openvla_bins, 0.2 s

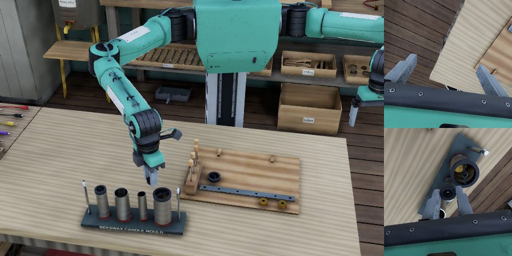R -125 154 1433, 1 80 60, 54 50 -68, 28. L 572 -23 1511, 1 81 59, -100 5 -6, 110. Camera 1923, -1 -81 -59

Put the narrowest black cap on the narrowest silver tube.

110 137 124 127 138 136 0 128 128 128 128 128 128 255
